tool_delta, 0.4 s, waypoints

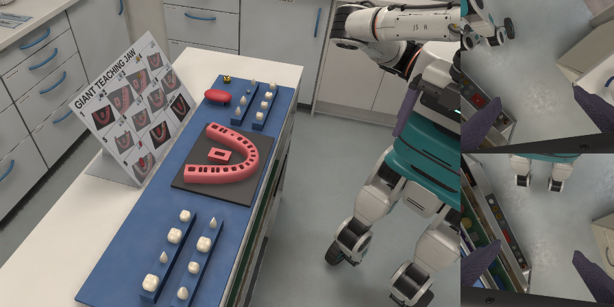R 402 496 518, 0 100 0, 64 0 -77, 128. L 691 508 229, 0 100 0, 64 0 -76, 128. Base. Camera 799, 0 70 71, 100 0 0

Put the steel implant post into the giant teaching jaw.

R499499500500500500500 L498499500500500500500 B545496407
